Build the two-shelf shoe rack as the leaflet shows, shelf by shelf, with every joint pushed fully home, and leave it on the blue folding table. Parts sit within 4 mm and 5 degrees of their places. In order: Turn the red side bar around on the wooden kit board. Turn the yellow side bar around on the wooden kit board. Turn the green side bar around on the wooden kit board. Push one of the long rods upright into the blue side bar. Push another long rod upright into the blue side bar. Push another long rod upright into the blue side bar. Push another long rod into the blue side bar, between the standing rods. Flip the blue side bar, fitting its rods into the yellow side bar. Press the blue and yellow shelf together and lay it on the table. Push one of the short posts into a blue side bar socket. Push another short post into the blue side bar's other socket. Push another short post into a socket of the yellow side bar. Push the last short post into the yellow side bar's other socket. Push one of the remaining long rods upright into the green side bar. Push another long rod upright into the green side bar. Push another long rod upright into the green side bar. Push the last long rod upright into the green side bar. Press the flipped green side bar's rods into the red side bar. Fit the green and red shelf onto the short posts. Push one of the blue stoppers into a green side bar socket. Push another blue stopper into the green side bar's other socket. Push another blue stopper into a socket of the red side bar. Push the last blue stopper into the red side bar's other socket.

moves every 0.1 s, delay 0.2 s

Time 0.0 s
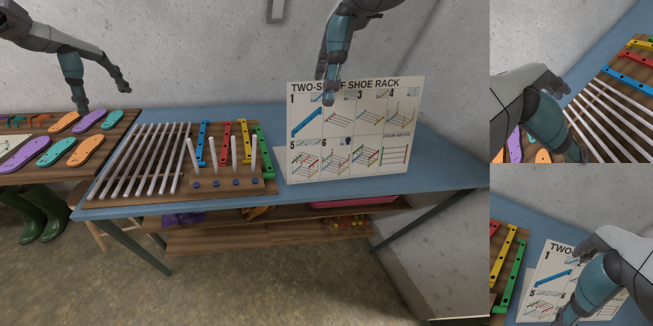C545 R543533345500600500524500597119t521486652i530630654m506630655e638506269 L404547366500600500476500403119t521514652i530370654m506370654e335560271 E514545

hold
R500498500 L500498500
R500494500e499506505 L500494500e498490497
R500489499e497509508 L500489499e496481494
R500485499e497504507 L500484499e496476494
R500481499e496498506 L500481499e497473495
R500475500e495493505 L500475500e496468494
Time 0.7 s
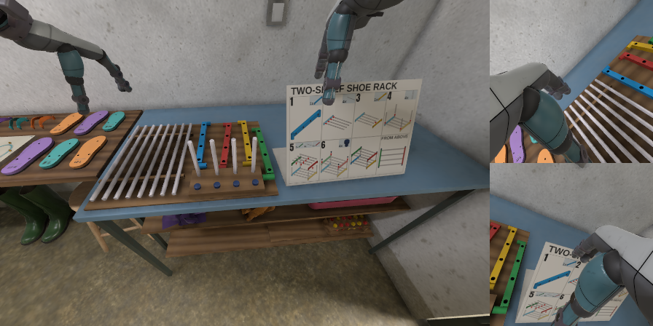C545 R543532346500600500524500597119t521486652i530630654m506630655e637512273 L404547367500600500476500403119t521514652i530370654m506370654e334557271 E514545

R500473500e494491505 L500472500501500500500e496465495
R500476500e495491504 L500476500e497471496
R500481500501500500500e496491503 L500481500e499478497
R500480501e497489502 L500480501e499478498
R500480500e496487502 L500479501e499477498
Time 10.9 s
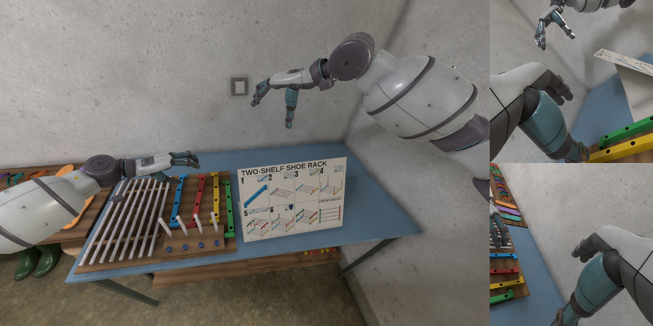C543 R523567384478596517424472559119t521486652i530630654m506630655e642566301 L441620366550581532422558476083t522494653i530391655m506390654e341583247 E493543

L505498501493510516500t500489500i500511500m500511500
L506499502492509516500t500490500i500511500m500512500
L505499502492509516500t500491500i500511500m500512500
L506500501493510515500t500491500i500511500m500511500
L506500501493510515500t500491500i500506500m500505500
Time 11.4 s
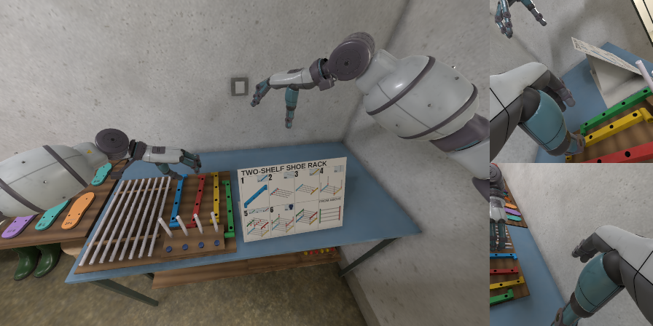C543 R523567384478596517424472559119t521486652i530630654m506630655e642566301 L443620365528595513406530486049t522478653i530408655m506408655e345574263 E493543

L505507501493508513500t500491500i500506500m500505500
L505517501495506511500t500498499i500505499m500502499
L503532500497504507500t501486496i500514497m500508498
L501544500t500499500i500501500m500502500
L500552499t500498500i500501500
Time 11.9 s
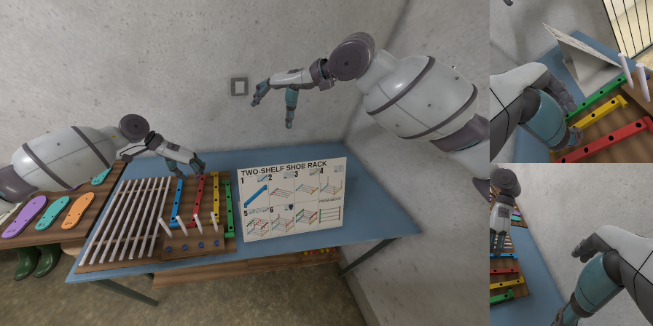C543 R523567384478596517424472559119t521486652i530630654m506630655e642566301 L444628365508600501400508497028t522467652i530420654m506417654e351573276 E493543

L500551499500500500500t501489498i500506498m500503499
L501541500t500503501i500497500m500499500
L501529500t499503501
L500515500i500493502
Lm500499501
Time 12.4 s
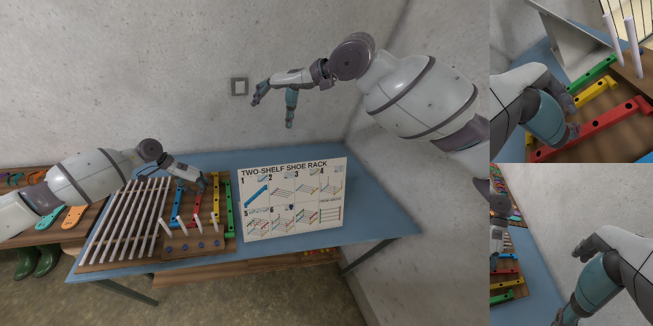C543 R523567384478596517424472559119t521486652i530630654m506630655e642566301 L445651365507600500400507497023t522463652i530420654m506419654e355583276 E493543

L500500499
hold
L500501500
L499502502
L499505503
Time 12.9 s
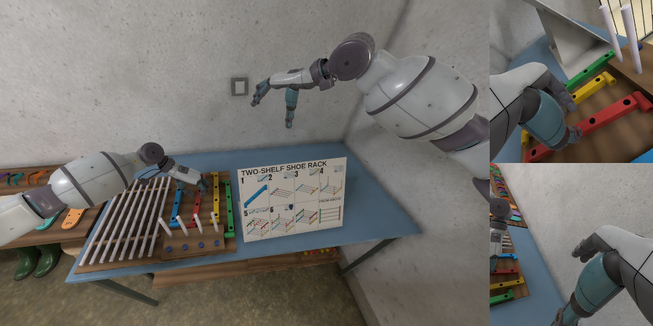C543 R523567384478596517424472559119t521486652i530630654m506630655e642566301 L444653365507600500400507497028t521466653i530418655m506417655e355583276 E493543

L498508504
L498511504
L499513503
L500512501
L500511500
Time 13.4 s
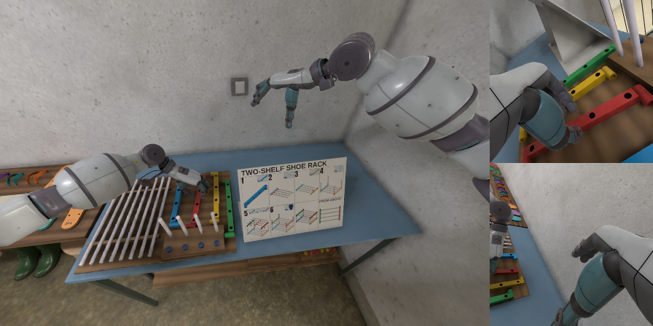C543 R523567384478596517424472559119t521486652i530630654m506630655e642566301 L444658367507600500400507497028t521466653i530418655m506417655e357585277 E493543

L499510500
L500509500
L500507500
L500504500
hold
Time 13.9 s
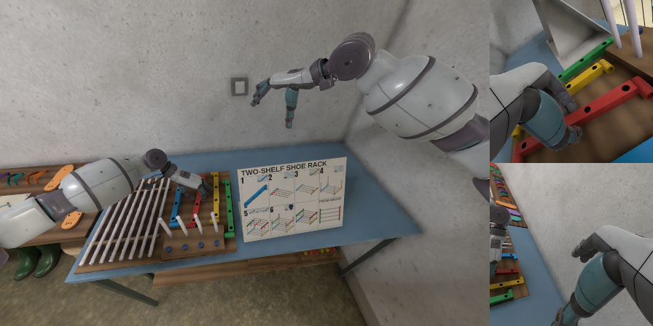C543 R523567384478596517424472559119t521486652i530630654m506630655e642566301 L444663367507600500400507497028t521466653i530418655m506417655e358588277 E493543

hold
Lt500497500i500504500m500504500
Lt500496500i500505500m500505500
Lt500496500i500505500m500505500
Lt500496500i500505500m500505500
Lt500501500i500501500m500505500
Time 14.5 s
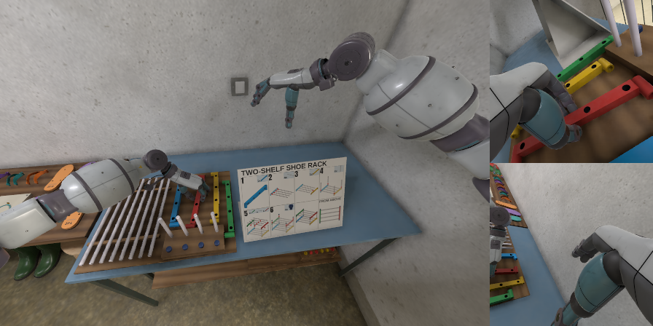C543 R523567384478596517424472559119t521486652i530630654m506630655e642566301 L443663367507600500400507497021t521463653i530422655m506422655e358588277 E493543

Lt500497499i500503499m500501499
Lt501491497i500505498m500502498
Lt501485496i500508497m500502498
Lm500503498
Lm500504499
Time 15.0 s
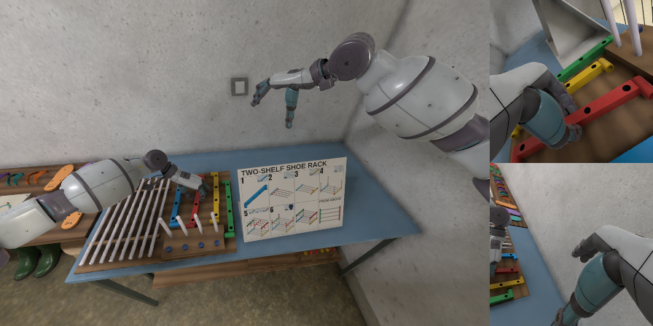C543 R523567384478596517424472559119t521486652i530630654m506630655e642566301 L443663367507600500400507497018t522462653i530424654m506423654e358588277 E493543

hold
hold
L500495500
L500489500
L500481500500501500500
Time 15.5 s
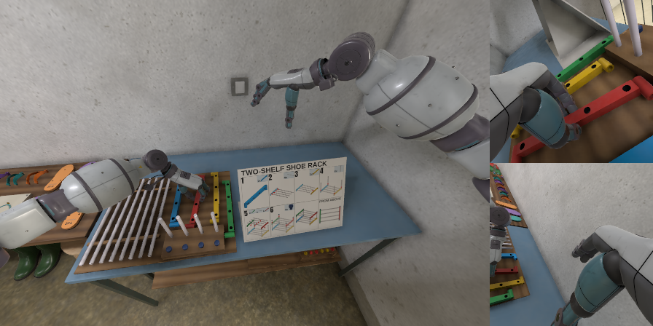C543 R523567384478596517424472559119t521486652i530630654m506630655e642566301 L444662367507600500400507497017t521461653i530424654m506423655e358588277 E493543

L500476500500503500500
L499478501500507500500
L498484501499511500500
L498492502499515500500
L498495503500518500500
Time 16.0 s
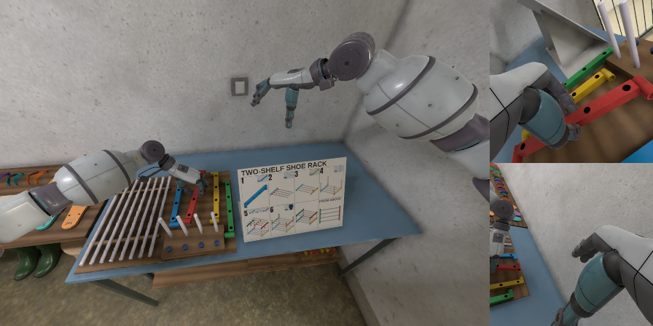C543 R523567384478596517424472559119t521486652i530630654m506630655e642566301 L443652367507600500401507507017t521461653i530424654m506423655e358584279 E493543

L499497502500520501500
L498497502500520501500
L498497502500519500500
L498498502499519500500
L499499502499520501500
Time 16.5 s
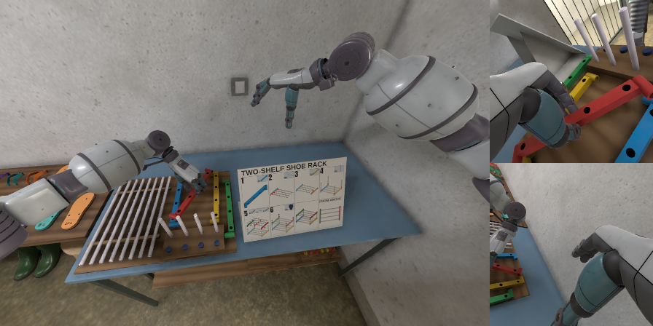C543 R523567384478596517424472559119t521486652i530630654m506630655e642566301 L442650368507600498409507541017t521461653i530424654m506423655e365583288 E493543

L499498502500520501500
L499498502500519501500
L498498502500518501500
L499499501500512501500
hold
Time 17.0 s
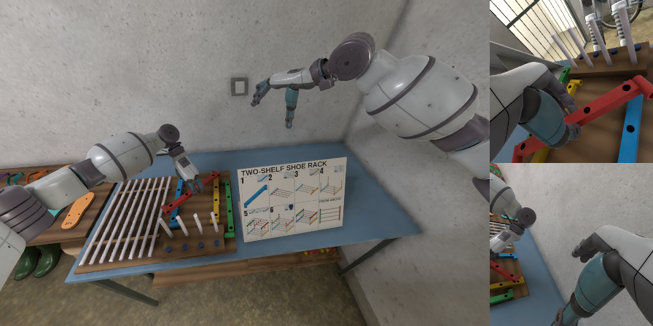C543 R523567384478596517424472559119t521486652i530630654m506630655e642566301 L441649369505600495429507570017t521461653i530424654m506423655e373582297 E493543

hold
hold
L499500501500508500500
L499500502499516500500
L499500502499519500500
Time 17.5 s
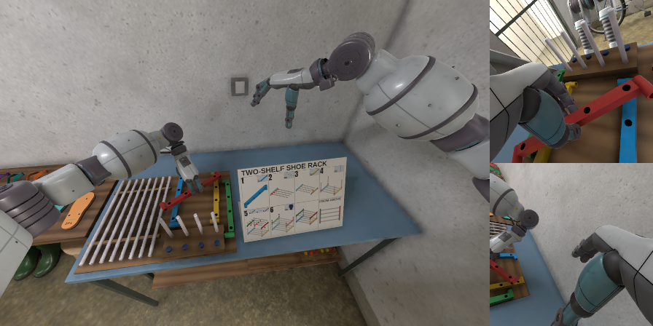C543 R523567384478596517424472559119t521486652i530630654m506630655e642566301 L441649369504600495435507576017t521461653i530424654m506423655e375581299 E493543

L499500502500519500500
L499500502500520501500e512489514
L498499501500520501500e511480517
L498499502500519501500e510474517
L498499502500519500500e511471516
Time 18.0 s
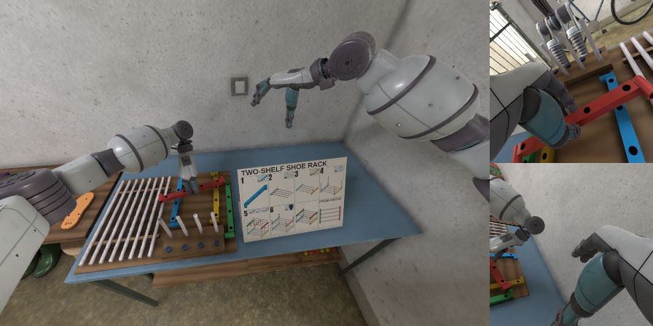C543 R523566384478596517424472559119t521486652i530630654m506630655e642566301 L440649369502600493467507594017t521461653i530424654m506423655e382576307 E493543

L499500501500520500500e512471516
L498499501500519500500e512471515
L498500501500519501500e513472514
R500500500 L498500502500519501500e512476512
L498500502500519500500e512477511
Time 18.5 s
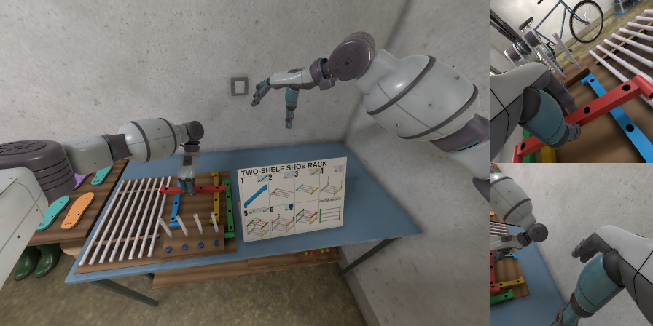C543 R523567384478596517424472559119t521486652i530630654m506630655e642566301 L439649370500600493502507600017t521461653i530424654m506423655e389561315 E493543

L498500501500520500500
L498498502500520500500e509486506
L499500500500519500500
L498500501500519501500
L498500501500519501500
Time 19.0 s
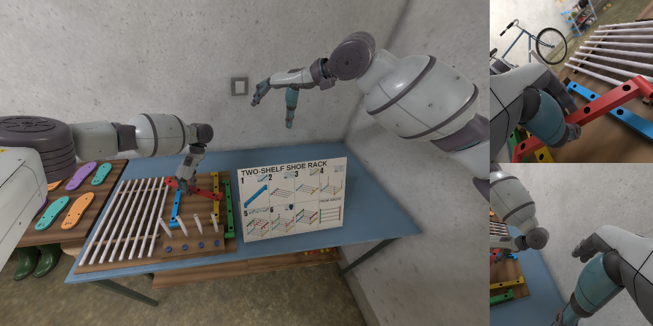C543 R523567384478596517424472559119t521486652i530630654m506630655e642566301 L438649371498600494538507592017t521461653i530424654m506423655e393552319 E493543

L499500501500519500500t502488497m500505498
L498500501500519500500
L498502501500519500500
L499503501500519500500
L498503501500519500500
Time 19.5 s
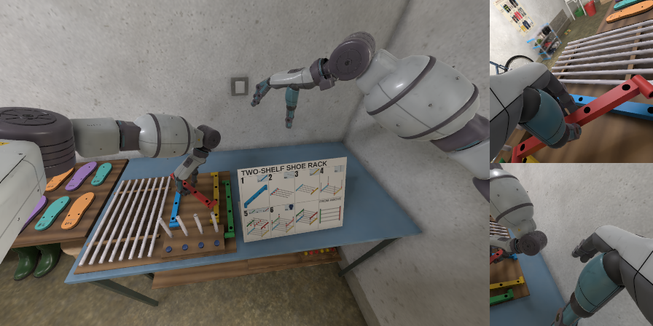C543 R523567384478596517424472559119t521486652i530630654m506630655e642566301 L436650372495600495569507572017t522462653i530424654m506424654e394549320 E493543

L498503501501519500500
L498503501501519500500
L498503501500519500500
L498502501500519500500
L498503501500519500500e496489498
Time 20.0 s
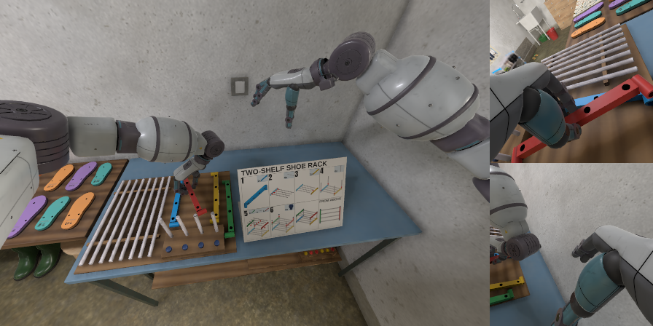C543 R523567384478596517424472559119t521486652i530630654m506630655e642566301 L435652372494600497590507543017t522462653i530424654m506424654e393546319 E493543

L498506500500518500500
L499508500501515500500
L499515500501510500500e495510497
L499520501501505500500e498517498
L500521500500502500500
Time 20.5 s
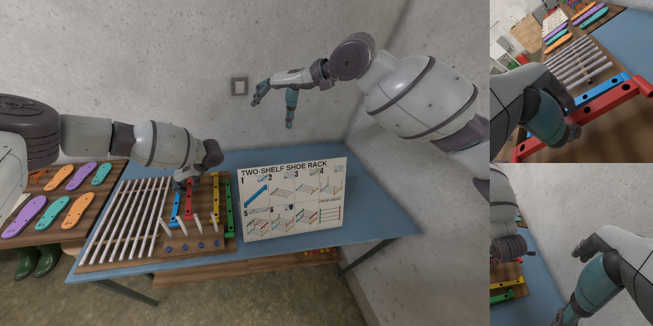C543 R523567384478596517424472559119t521486652i530630654m506630655e642566301 L434656373493600499599507515017t522462653i530424654m506424654e391545318 E493543

L501515500
L500510500
L500506500t500490498i500506499m501503499
Lt500497500i500502500m500501500
Lt500501500i500499500m500499500
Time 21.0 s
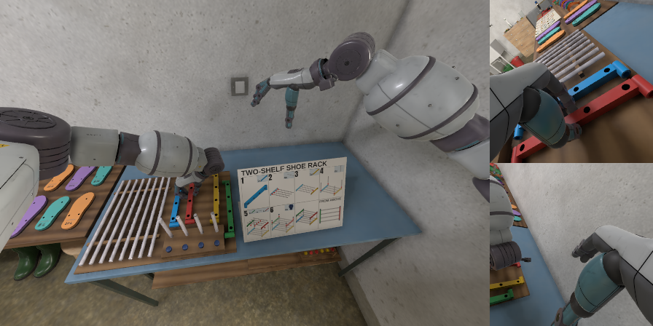C543 R523567384478596517424472559119t521486652i530630654m506630655e642566301 L434663373493600499599507513017t522461653i530424654m506424654e392550319 E493544

hold
Lt500501500m500499500
Lt500501500i500499500m500499500
Lt500503500i500498500m500498500
Li500498500m500498500
Lt500504500
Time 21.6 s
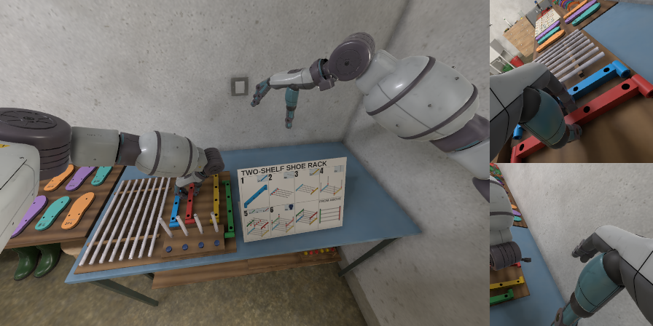C543 R523567384478596517424472559119t521486652i530630654m506630655e642566301 L434663373493600500599507513022t522463653i530421654m506421654e392550319 E493543

hold
hold
Lt501504501
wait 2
L500495500
L501488500
L505480502501500499500t499500500i500499500m500498500
L513476504501500497500t499499500i500498500
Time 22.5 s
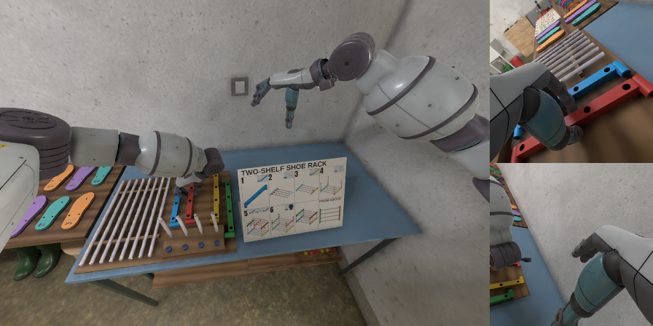C543 R523567384478596517424472559119t521486652i530630654m506630655e642566301 L434662373493600500599507513027t522467653i530420654m506420655e392549318 E493543

L524478507500500495500
L534484509500500493500
L540490511501500491500
L541494512501500491500
L537499511501500492500
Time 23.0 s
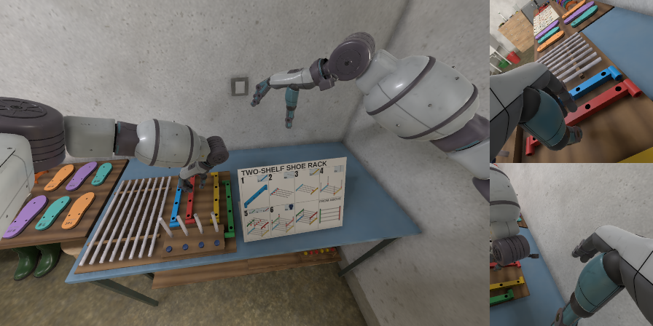C543 R523567384478596517424472559119t521486652i530630654m506630655e642566301 L447652377502600501599498513028t521467653i530418654m506418655e395545320 E493543

L529504508500500493500
L517507505
L508508503501500498500
hold
hold
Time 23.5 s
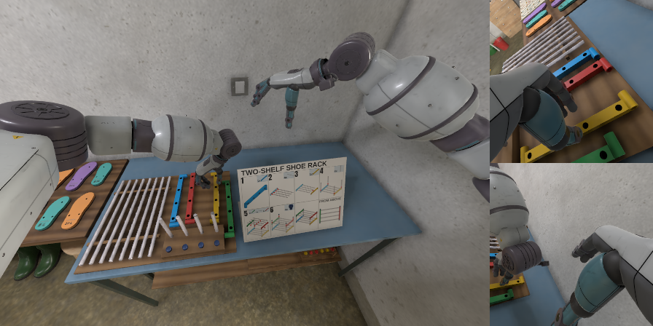C543 R523567384478596517424472559119t521486652i530630654m506630655e642566301 L462652381513599501598487513028t521467653i530418654m506418655e401549323 E493543

hold
hold
L502505501
L503509502500501500500
L503512502
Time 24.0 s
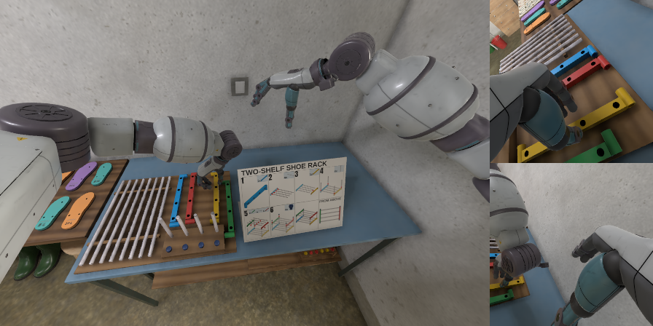C543 R523567384478596517424472559119t521486652i530630654m506630655e642566301 L463653381513599502598486513028t521467653i530418654m506418655e401550323 E493543

L502513502e505504502
L501514500
L500512500
L500510500
L500508500
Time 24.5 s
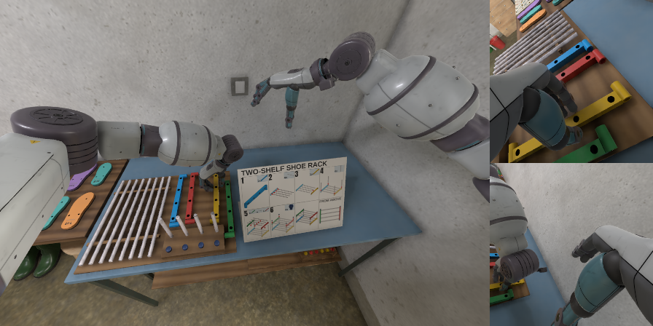C543 R523567384478596517424472559119t521486652i530630654m506630655e642566301 L464660382513599502598486512028t521467653i530418654m506418655e404553323 E493543

hold
hold
Lt500498500i500501500m500502500
Lt500495500i500504500m500505500
Lm500505500
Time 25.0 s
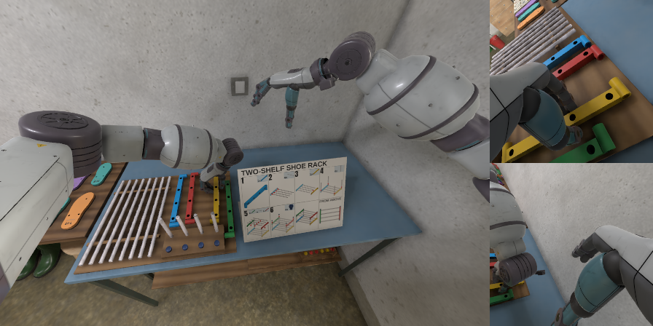C543 R523567384478596517424472559119t521486652i530630654m506630655e642566301 L464662382513599502598486512028t522466653i530418654m506418655e404554324 E493543

Lt500496500i500505500m500505500
Lt500501500i500505500m500501500
Li500502500
Lt500494499i500502499m500502499
Lt501487497i500504498m500504498
